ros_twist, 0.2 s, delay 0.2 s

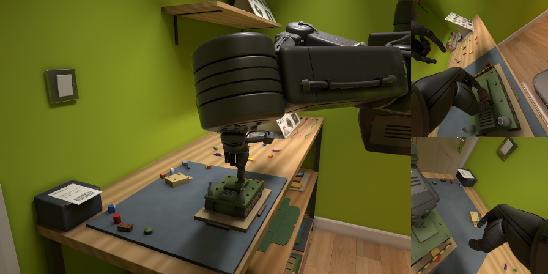R 448 -10 203, 0 0 -100, 94 35 0, 18, tips 12 18 104, 12 61 105, 6 37 62, -9 33 55, -18 33 50. L 381 105 111, 0 1 -100, -27 96 1, 16, tips 13 -19 104, 13 -58 105, 5 -37 53, -8 -35 48, -18 -35 43. Base. Camera 142 760 411, 44 -85 -27, -89 -46 -2

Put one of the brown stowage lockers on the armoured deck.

right_twist: {linear: {x: 0.000, y: -0.002, z: 0.000}, angular: {x: 0.00, y: 0.00, z: 0.00}}
right_gripper: {position: 0.018}
right_thumb: {thumb_x: 0.000, thumb_y: 0.000, thumb_z: 0.000}
right_index: {index_x: 0.000, index_y: 0.000, index_z: 0.000}
right_middle: {middle_x: 0.000, middle_y: 0.000, middle_z: 0.000}
right_ring: {ring_x: 0.000, ring_y: 0.000, ring_z: 0.000}
right_little: {little_x: 0.000, little_y: 0.000, little_z: 0.000}
left_twist: {linear: {x: -0.009, y: -0.014, z: -0.008}, angular: {x: -0.01, y: 0.00, z: -0.08}}
left_gripper: {position: 0.001}
left_thumb: {thumb_x: 0.000, thumb_y: 0.000, thumb_z: 0.000}
left_index: {index_x: 0.000, index_y: 0.000, index_z: 0.000}
left_middle: {middle_x: 0.000, middle_y: 0.000, middle_z: 0.000}
left_ring: {ring_x: 0.000, ring_y: -0.004, ring_z: -0.005}
left_little: {little_x: 0.000, little_y: 0.000, little_z: 0.000}
cmd_vel: {linear: {x: 0.000, y: 0.000}, angular: {z: 0.00}}
